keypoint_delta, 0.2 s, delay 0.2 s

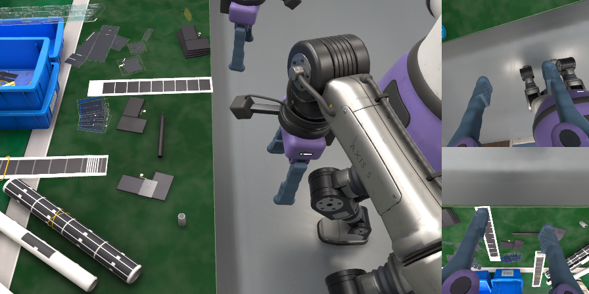R 65 533 649, 0 100 0, -22 0 -97, 78. L 115 516 347, -9 100 0, -3 0 100, 78. Camera 1504, 3 80 60, 100 -4 0

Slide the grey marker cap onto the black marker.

R429550470526501462469500535 L469569513462494479461495519
